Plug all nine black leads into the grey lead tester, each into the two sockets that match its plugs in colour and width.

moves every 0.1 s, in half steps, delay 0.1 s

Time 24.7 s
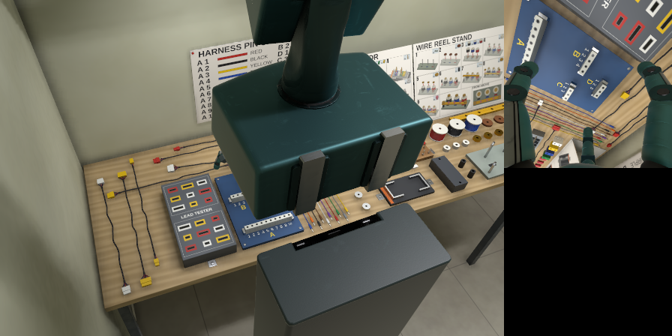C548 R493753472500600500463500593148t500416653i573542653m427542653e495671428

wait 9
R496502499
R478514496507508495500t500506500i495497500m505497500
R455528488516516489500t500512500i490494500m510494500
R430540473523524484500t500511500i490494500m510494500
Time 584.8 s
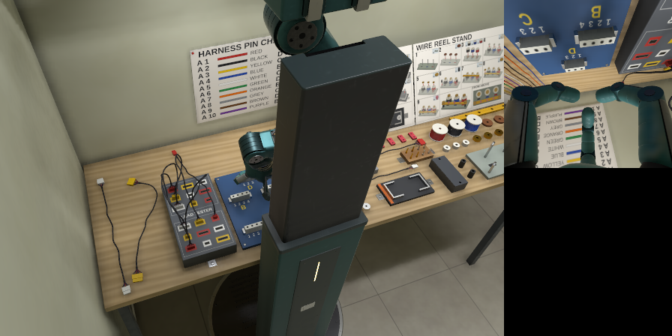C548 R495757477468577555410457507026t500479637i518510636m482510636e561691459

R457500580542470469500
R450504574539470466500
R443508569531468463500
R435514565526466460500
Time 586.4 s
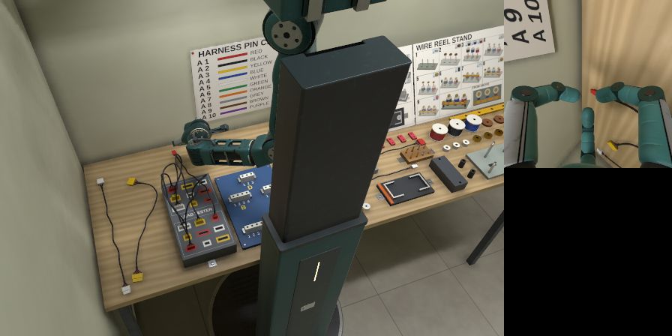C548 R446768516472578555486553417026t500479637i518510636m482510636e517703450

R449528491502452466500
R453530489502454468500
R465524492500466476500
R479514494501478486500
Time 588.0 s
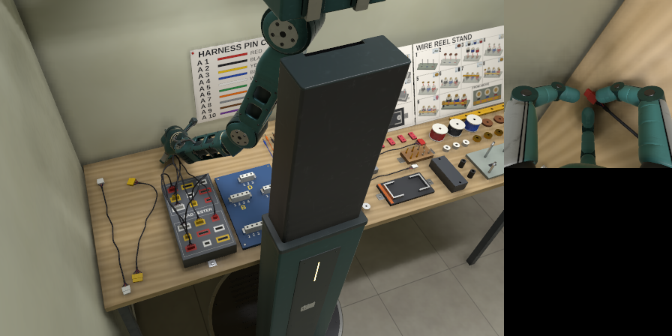C548 R430786522477587544539550423026t500479637i518510636m482510636e495700461

R502506498
R502504498
R500504500
hold
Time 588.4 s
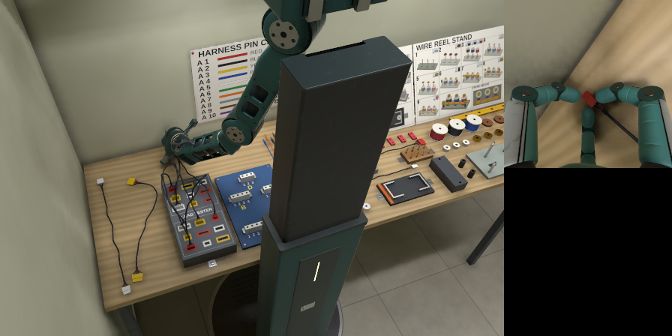C548 R431787522477587544539550423025t500479637i518510636m482510636e492699463

hold
Rt500502500i498499501m502499501
Rt500508500i493496501m507496501
Rt500501499i499499499m502499499
Rt500506497i492496495m508495495
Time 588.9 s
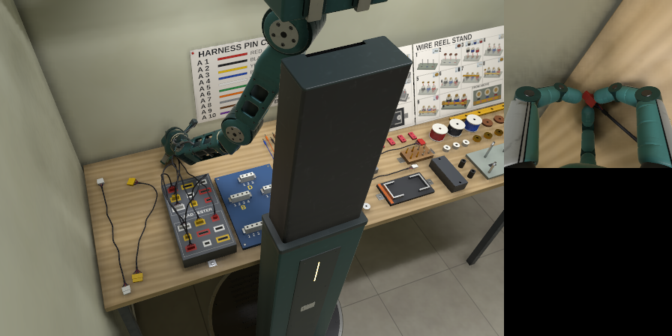C548 R431787522477587544539550423017t500483637i515508637m486508637e491699463

Rt500510493i487492489m513492489
Rt500514491i482490486m518490485
Rt500509494
Rt500503499
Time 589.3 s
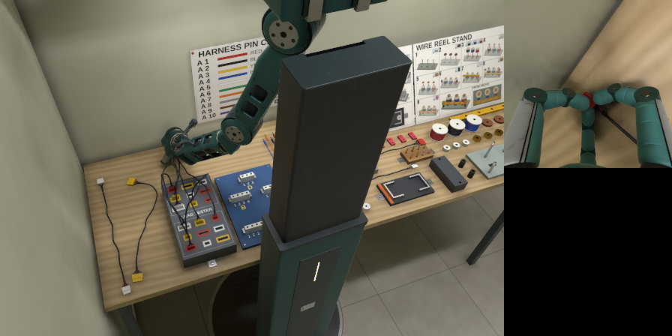C548 R430788522477587544539550423009t500495628i515508635m486508636e491698463

Rt500499501
hold
hold
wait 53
R500496500
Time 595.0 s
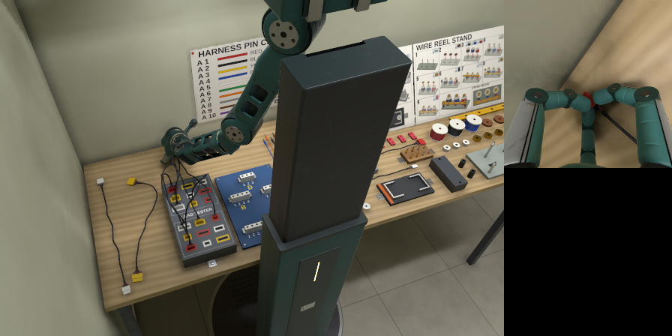C548 R430788522477587544539550423009t500495629i514508635m486508636e491698463

R500488500
R500476500
R502468498500502500500
R511470496496504497500
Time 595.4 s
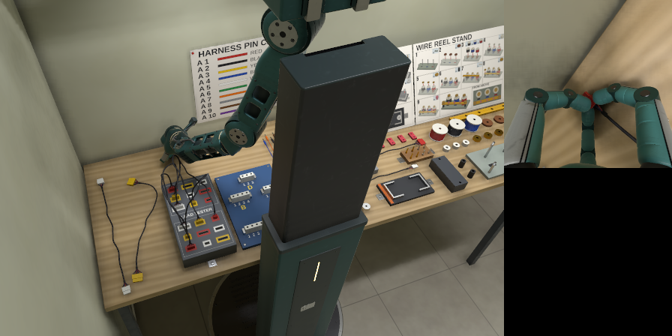C548 R430785522477587544539549423009t500495629i514508635m486508636e495700461

R520476493493506495500
R526478491489506494500
R529476487485504493500
R533476484483504493500
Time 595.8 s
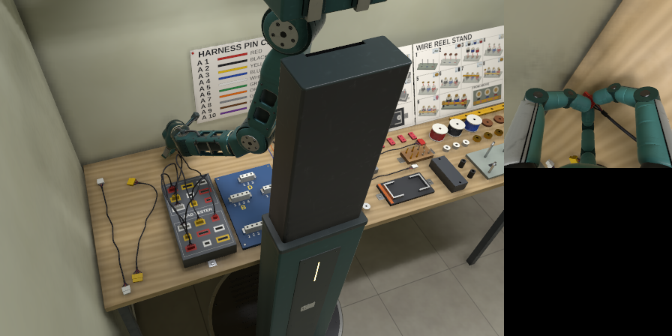C548 R434779520482590540538544419009t500495629i514508635m486508636e502702457

R536476480479504492500
R539478477474504489500
R540478473470502486500
R545476464462502485500
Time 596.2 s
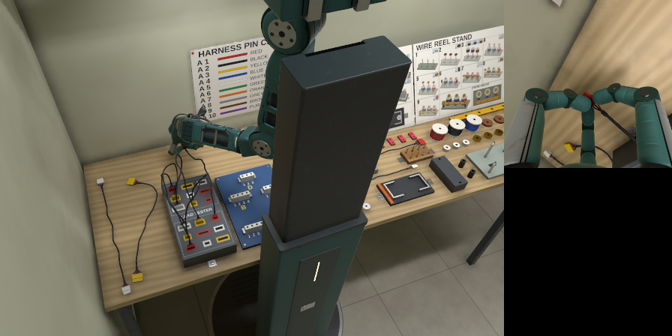C548 R442774516488596526537528412009t500495629i514508635m486508636e510703454

R551476452457502482500
R553478434451500481500
R551482420449498480500
R545490411453500481500
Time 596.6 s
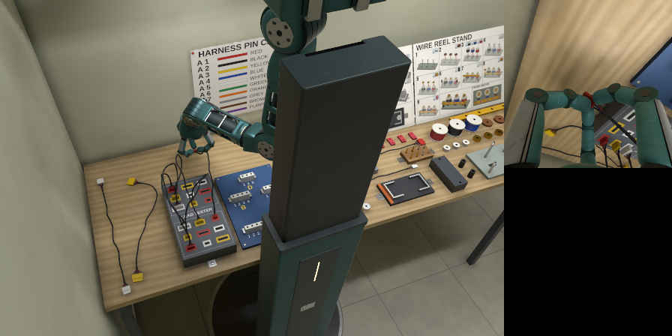C548 R453769504500600495538495408009t500495629i514508635m486508636e513703453

R538498405459502482500
R531508400466504486500
R525516397474506489500
R519522396481504492500
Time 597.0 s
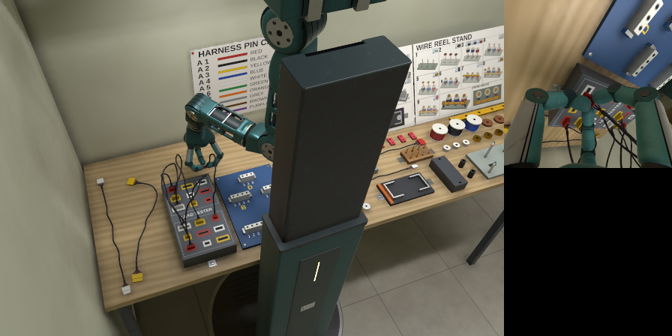C548 R462768483511593465535464414009t500495629i514508635m486508636e516703451

R516526401487502496500
R512522425492500497500
R506514454t500503500i480488485m520488485
R502508480
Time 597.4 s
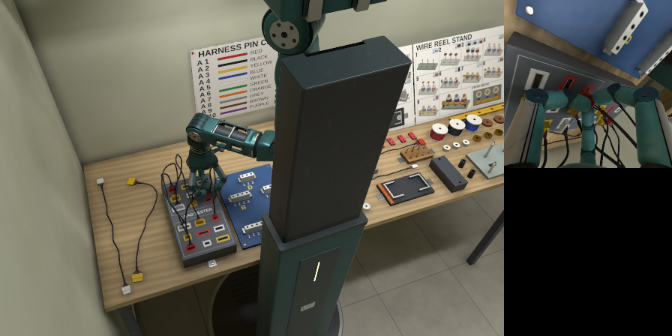C548 R465773462514589456532454417009t500495629i514508636m486508636e523703448

R501504494498502500500t500503500m521488484
Rt500502499i479488483m522487482
Rt500501500i479488484m521488483
Rt500500502i481489486m519489485
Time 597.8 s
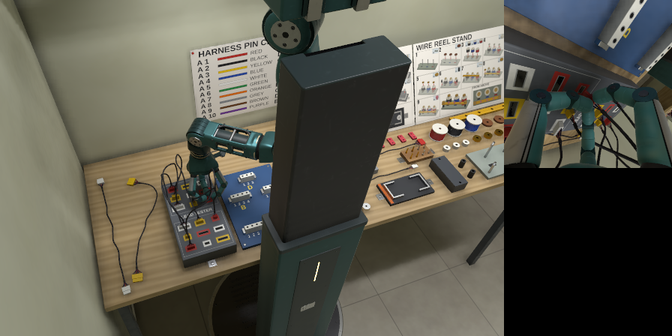C548 R465773460514588455531453417006t500498628i514508637m486508638e524703448

R500500500t500499503i482489487m518489487
Rt500491507i495497498m505497498
Rt500491506i494497497m506497497
Ri493496497m507496496
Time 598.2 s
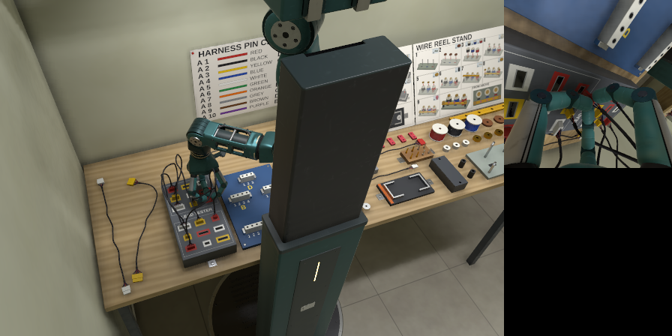C548 R465773460514588455531453418008t500496632i514508639m486508639e524703448

hold
Ri492495495m508495495
Ri491495494m509495494
Ri490495494m510494494
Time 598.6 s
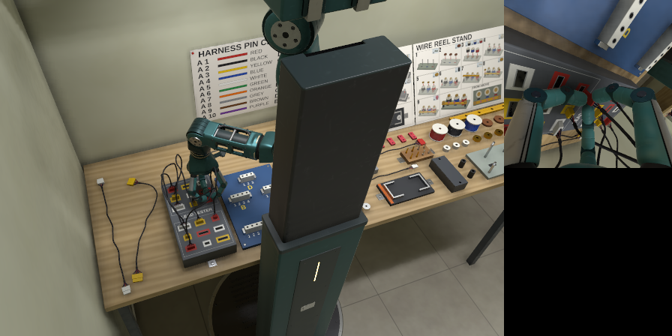C548 R465773460514588455531453417012t500489636i514508639m486508639e524703448

Ri490494493m511494493
R500504500496498497500i489494492m512493492
R500508502492496497500
R497510506492498497500i488493491m513492490
